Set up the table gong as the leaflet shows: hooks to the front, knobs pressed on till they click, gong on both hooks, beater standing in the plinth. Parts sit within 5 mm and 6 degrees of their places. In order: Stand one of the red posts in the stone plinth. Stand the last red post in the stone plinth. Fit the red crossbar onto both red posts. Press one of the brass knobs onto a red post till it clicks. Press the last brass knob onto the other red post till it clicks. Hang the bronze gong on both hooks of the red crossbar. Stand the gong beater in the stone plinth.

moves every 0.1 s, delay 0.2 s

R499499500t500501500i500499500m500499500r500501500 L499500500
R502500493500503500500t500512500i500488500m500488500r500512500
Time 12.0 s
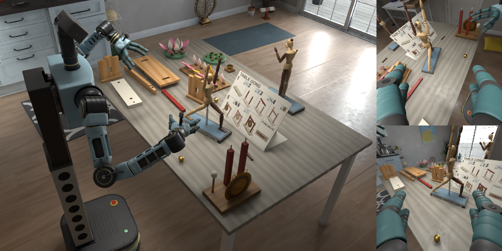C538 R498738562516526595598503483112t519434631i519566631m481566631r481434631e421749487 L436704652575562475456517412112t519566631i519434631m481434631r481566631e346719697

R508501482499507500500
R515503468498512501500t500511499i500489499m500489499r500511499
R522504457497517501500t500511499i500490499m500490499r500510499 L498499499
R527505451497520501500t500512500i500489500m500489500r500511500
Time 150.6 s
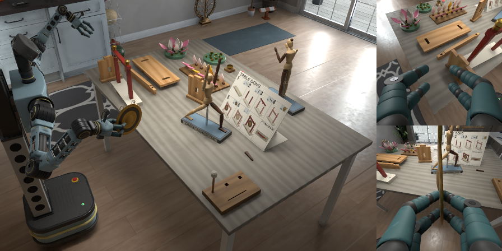C538 R425744559560547565573500432000t518496630i519508631m481508630r481497630e338772517 L333736810573568502503500400034t518525631i519475631m481475631r481525631e260737751

hold
hold
hold
hold
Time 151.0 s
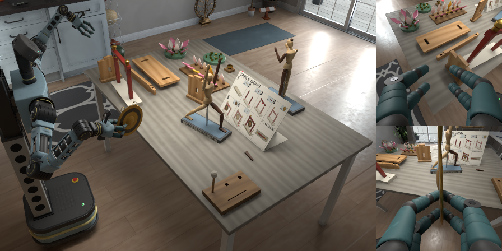C538 R426745558560547565573501432000t518496630i519508631m481508630r481497630e338771516 L334736809573568503503500400034t518525631i519475631m481475631r481525631e260737751

Ri500453448m500454453
hold
hold
R493498512501498500500 L493498489500499497500
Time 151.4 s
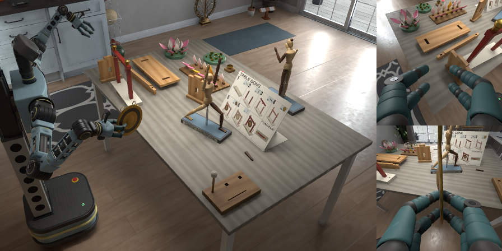C538 R426745558560547565573501432000t518496630i519508631m481508630r481497630e338771516 L334736809573568503503500400034t518525631i519475631m481475631r481525631e260737751

R488498525501496501500 L487497476501498495500
R482498540501493501500e503498500 L479496460501497492500
R478497550501491502500e506497500 L474495450501497489500
R476497557501490502500e508494499 L472495442500497488500
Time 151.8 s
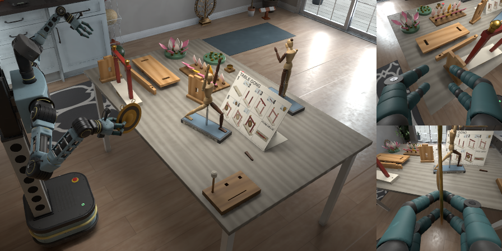C538 R424745564557547567575502434000t518496630i519508631m481508630r481497630e338771516 L332735804575566505505501400034t518525631i519475631m481475631r481525631e254739749

R475498560501489502500e511491499 L472495439500497487500
R475498561501489502500e513488498 L473495438500496487500
R475498561501489503500e517484498 L473495439500497487500
R475498560501489503500e521480499 L473495441500497488500
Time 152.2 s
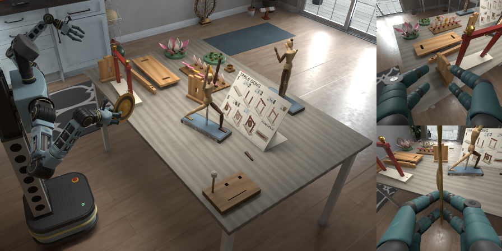C538 R416744585548549573582504443000t518496630i519508631m481508630r481497630e340769516 L322733784583554510511502401034t518525631i519475631m481475631r481525631e231744737

R475498560502489503500e523477500 L475495446500498489500
R475498561502489502500t501533473i500453447r500540459e527473502 L480496456500498491500
R475498561502489502500 L485497468500499493500
R475498561501489502500 L491499481
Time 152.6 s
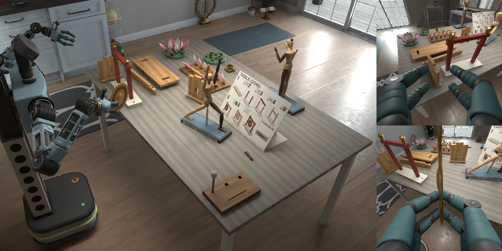C538 R407744607535551579589508455000t518496630i519508631m481508630r481497630e348762515 L313731764590541515516501401034t518525631i519475631m481475631r481525631e216752719

R475498561502489503500
R476499562502489503500
R476500562502489503500
R478501561502488503500e536450531
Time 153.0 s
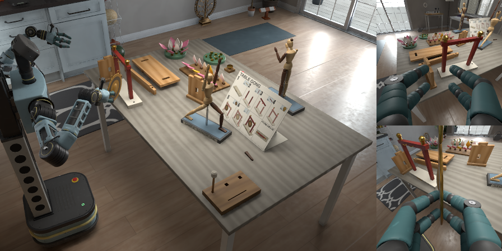C538 R398744629523551583594512467000t519496630i519508631m481508630r481497630e359748517 L311731758591537516517500402034t518525631i519475631m481475631r481525631e213757711

R479503560502487503500
R481506559502487503500
R483508558502487504500
R484511558502486504500
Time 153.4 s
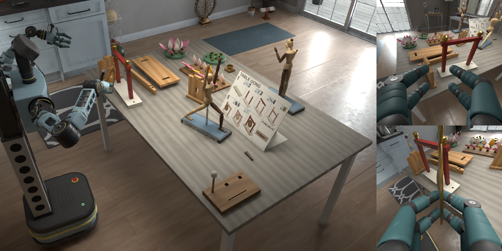C538 R390746651508552585597516481000t519496630i519508631m481508630r481497630e373730528 L311731758591538516517500401034t518525631i519475631m481475631r481525631e213757711

R486512557502486504500
R488515555502485504500e530500557
R490516554503485505500e528511557
R492518552503484505500e525521557
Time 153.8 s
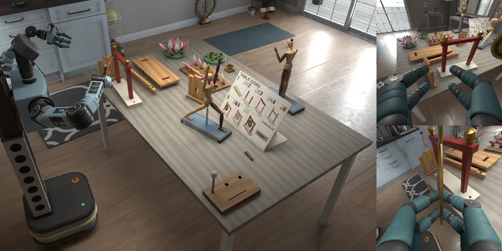C538 R385750673490552585598522498000t519496630i519508631m481508630r481497630e384721547 L311731758591538516517500401034t518525631i519475631m481475631r481525631e213757711

R493520551503484505500e522531558
R494522549503484505500
R495523548503485505500
R496523547503485505500
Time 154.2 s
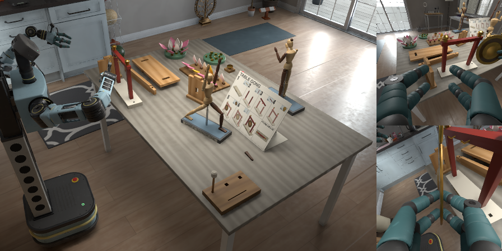C538 R381758692470550581594528518000t519496630i519508631m481508630r481497630e394726567 L311731758591538516517500401034t518525631i519475631m481475631r481525631e213757711

R497523544502485505500
R497519537502487505500
R498515528502491504500
R499508516502495502500
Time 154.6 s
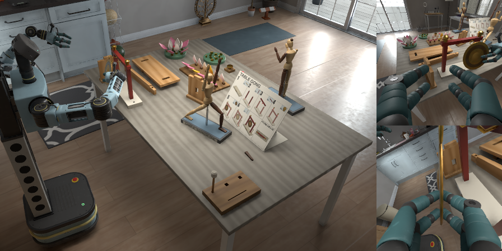C538 R379767708452546574587534536000t519496630i519508631m481508630r481497630e396740589 L311731758591538516517500401034t518525631i519475631m481475631r481525631e213757711

hold
Rt500533474i500453446
hold
hold
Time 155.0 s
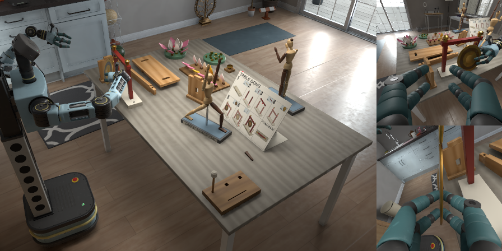C538 R379770714446544571584536542000t519496630i519508631m481508630r481497630e394746600 L311731758591538516517500401034t518525631i519475631m481475631r481525631e213757711

hold
hold
R499498498501500501500 L499499499
R499498497
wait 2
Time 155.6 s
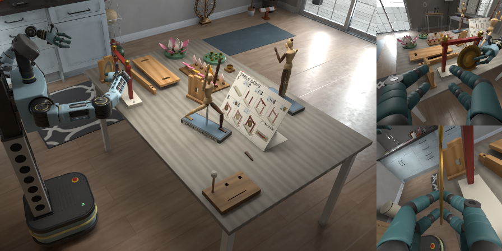C538 R379770714446544571584536542000t519496630i519508631m481508630r481497630e394746600 L311731759591537516517500401034t518525631i519475631m481475631r481525631e213757711

hold
Re500505502
Re499515502
Re497527503
Re494535505
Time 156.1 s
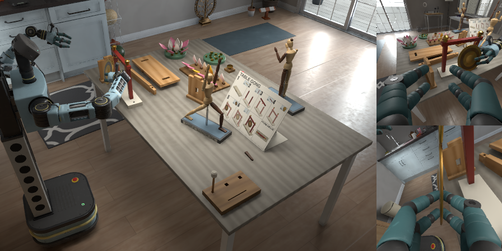C538 R379770714445544571584536542000t519496630i519508631m481508630r481497630e394746599 L311731759591537516517500401034t518525631i519475631m481475631r481525631e213757711

R499498498e491538508 L499499498
Re488538510
R500498499e486534512
Rt500533474i500453445r500541460e489524509
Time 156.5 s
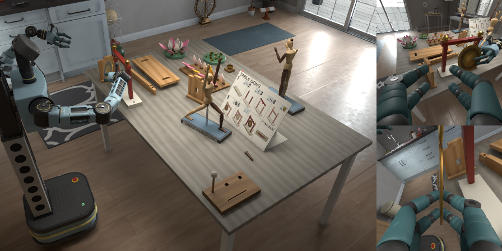C538 R379770714445544571583536542000t519496630i519508631m481508630r481497630e392757601 L311731759591538516517500401034t518525631i519475631m481475631r481525631e213757711

hold
hold
R499498498
hold
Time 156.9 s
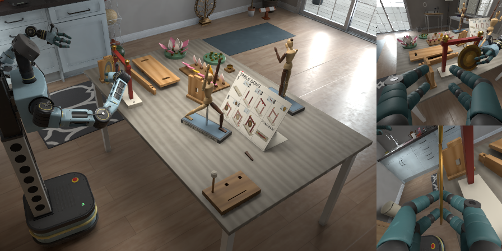C538 R379770714446544571584536541000t519496630i519507631m481508630r481497630e388766604 L310731759591537516517500401034t518525631i519475631m481475631r481525631e213757711

hold
R504499502502500501500
R508499506503500501500
R511500508503500501500
R511500507
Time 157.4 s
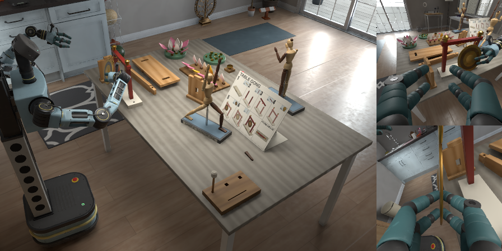C538 R379770714445544571583536542000t519496630i519507631m481508630r481497630e388766604 L310731759591537516517500401034t518525631i519475631m481475631r481525631e213757711

R509500505502501501500
R507501503501502501500
R504501502
R502501501501503500500
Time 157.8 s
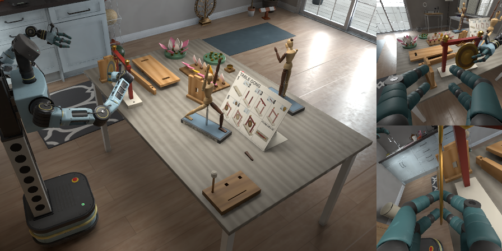C538 R383770718445542572583536542000t519496630i519508631m481508630r481497630e387765608 L311731759591538516517500401034t518525631i519475631m481475631r481525631e213757711

R501501501501503500500
R501501500501504500500
R501501500501503500500
R502502500
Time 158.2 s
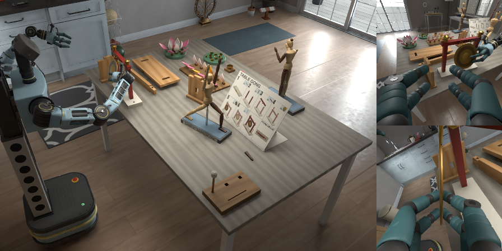C538 R385771719447541574584537540000t519496630i519508631m481508630r481497630e387765608 L310731759591537516517500401034t518525631i519475631m481475631r481525631e213757711

R502503500501501500500
R501503500
R500502499
hold
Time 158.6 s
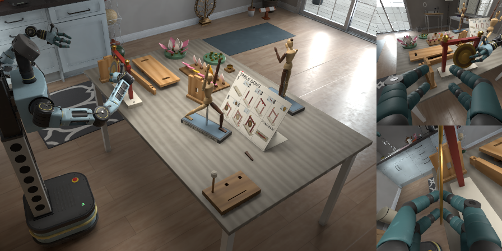C538 R386773720449541575585537537000t519496630i519508631m481508630r481497630e387766608 L310731759591537516517500401034t518525631i519475631m481475631r481525631e213757711

hold
hold
Rt500529479i500456454m500458462r500536468
R499500498500501499500t500513493i500476486m500479488r500518490
Rt500499500i500501500m500501500r500499500
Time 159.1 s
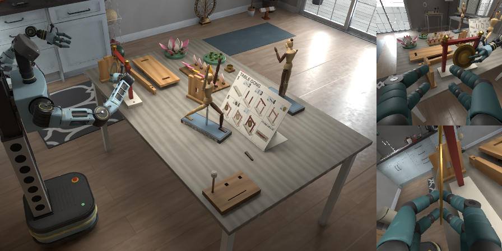C538 R386774720449541576585537537000t519496630i519507631m481508630r481497630e386766608 L310731759591537516517500401034t518525631i519475631m481475631r481525631e213757711

R499499498500501499500t500497500i500503500m500503500r500497500
R499498498500501499500t500496500i500505500m500504500r500496500
R499498498499501498500t500498500i500501500m500500499r500498500
R499499498499501498500t500494500i500505500m500504500r500493500
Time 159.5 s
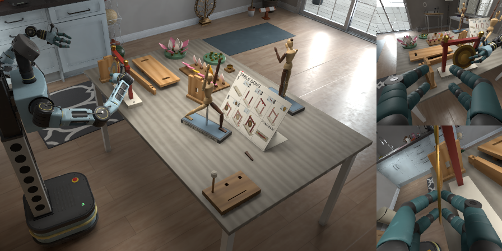C538 R386774720450542576586536536000t519494631i519510631m481511631r481495630e387766607 L310731759591537516517500401034t518525631i519475631m481475631r481525631e213757711

R499499498499502497500t500492500i500505500m500507500r500491501
R499501498500503497500m500508500
R499503499500504496500m500506500
R499504499500505496500r500497500
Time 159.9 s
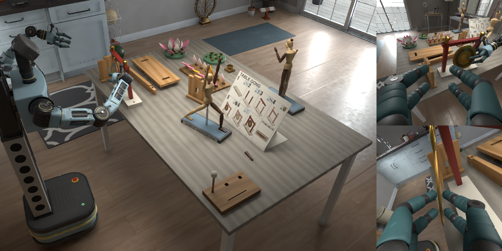C538 R385774720453544576588534535011t519487631i519514631m481517631r481488630e387766607 L310731759591537516517500401034t518525631i519475631m481475631r481525631e213757711

R499505500500505496500
R499505500500505496500
R498505500501505496500m500498500
R499504500501505496500m500497500
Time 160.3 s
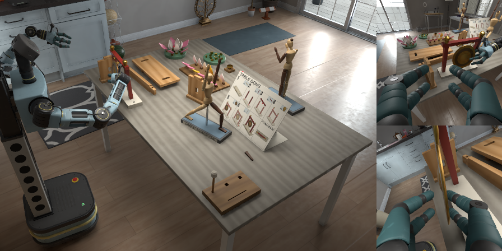C538 R386775720460547579591529529017t519484631i519517631m481523631r481483631e388766604 L310731759591537516517500401034t518525631i519475631m481475631r481525631e213757711

R499505499500505496500
R499505499500505496500m500497500
R498505500500505495500
R499505500501505495500
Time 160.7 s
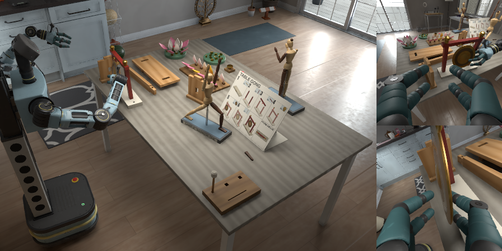C538 R386777720467548581594525524017t519484631i519517631m481522631r481483631e389767602 L310731759591537516517500401034t518525631i519475631m481475631r481525631e213757711

R500505500501505495500
R501507500501505496500m500498499
R501507501501505496500
R501508502501506495500
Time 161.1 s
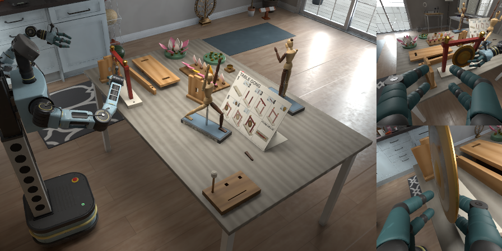C538 R386780721475550583597519518017t519484631i519517631m481520631r481483631e389767600 L310731759591537516517500401034t518525631i519475631m481475631r481525631e213757711

R502508502502506495500
R502508502502506495500
R502508501502505495500m500501500
R502509501501505495500
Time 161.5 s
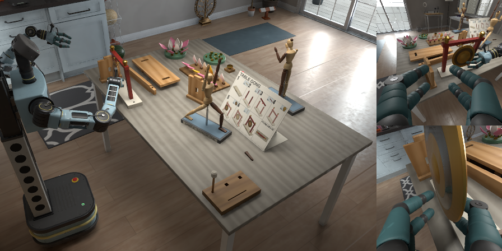C538 R386782722484550585598513511017t519484631i519517631m481519631r481483631e389768599 L310731759591537516517500401034t518525631i519475631m481475631r481525631e213757711

R502510501501505495500
R503513500502505495500m500498500
R504516499502505496500
R505519498502505496500
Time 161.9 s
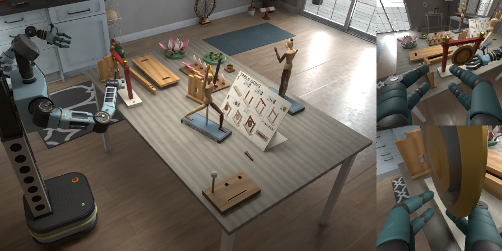C538 R388786723492549587600507505017t519484631i519517631m481520631r481483631e389769599 L310731759591537516517500401034t518525631i519475631m481475631r481525631e213757711

R504519497502505496500
R501518496501505496500
R495515493501505497500
R486510489501505498500
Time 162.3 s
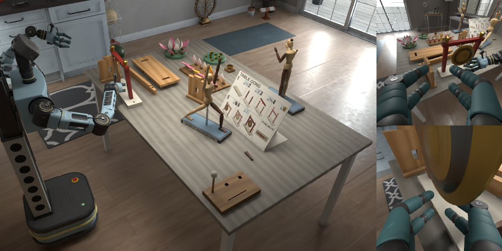C538 R389792723500547588600502499017t519484631i519517631m481518631r481483631e388772598 L310731759591537516517500401034t518525631i519475631m481475631r481525631e213757711

R479502486501506499500
R478486487500507500500
R482470490500508500500
R489453495500509500500
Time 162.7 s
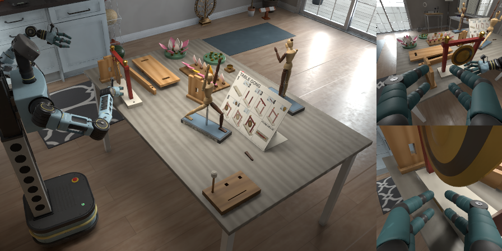C538 R386797720507546588600499493017t519484631i519517631m481518631r481483631e386778595 L310731759591537516517500401034t518525631i519475631m481475631r481525631e213757711

R496442499500510500500
R500436501500510501500
R502437501500509501500
R505446503500507500500
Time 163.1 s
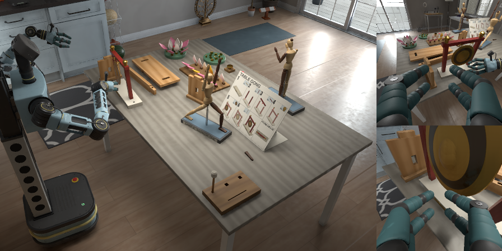C538 R382782718517546587598499482017t519484631i519517631m481518631r481483631e386777597 L310731759591537516517500401034t518525631i519475631m481475631r481525631e213757711

R510458505
R513472507500502500500
R514484507
R513492506
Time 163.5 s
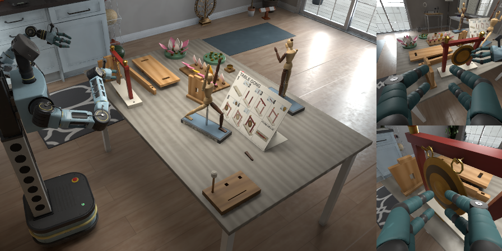C538 R384763719524547585596500473017t519484631i519517631m481518631r481483631e388768604 L310731759591537516517500401034t518525631i519475631m481475631r481525631e213757711

R511496505
R509498504
R508499504
R506500502i500501500
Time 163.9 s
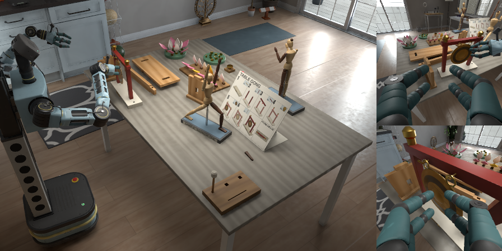C538 R388759722524547585596500472016t519484631i519516631m481518631r481483631e388764606 L310731759591537516517500401034t518525631i519475631m481475631r481525631e213757711

hold
hold
Ri500502501
Ri500503501
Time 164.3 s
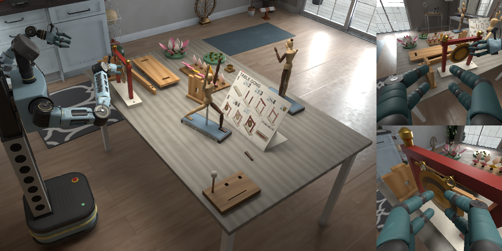C538 R391759723524547585596500472016t519484631i519516630m481518631r481483631e388764607 L310731759591537516517500401034t518525631i519475631m481475631r481525631e213757711

hold
Ri500503501
hold
R500500499i500503501
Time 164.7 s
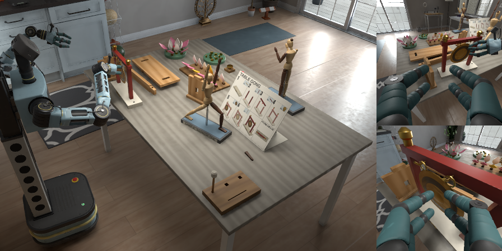C538 R391759723525547585596500472016t519484631i519516631m481518631r481483631e388764607 L310731759591537516517500401034t518525631i519475631m481475631r481525631e213757711

hold
Ri500503501
hold
hold
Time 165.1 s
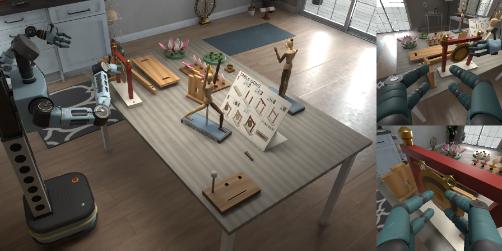C538 R391759723525547585596500472017t519484631i519517631m481518631r481483631e388764607 L310731759591537516517500401034t518525631i519475631m481475631r481525631e213757711

R498499498
R497499497
R496499496
R495499495
R491497492
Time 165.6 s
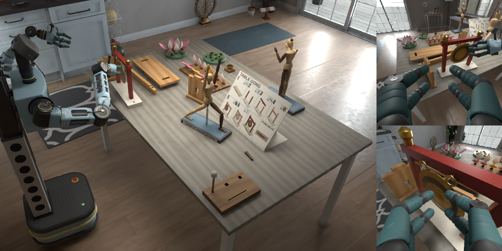C538 R390759723525547585596500472017t519484631i519517631m481518631r481483631e388764607 L310731759591537516517500401034t518525631i519475631m481475631r481525631e213757711

R486494487
R479489479i500499500
R474485472
R475486472i500498499e503502491
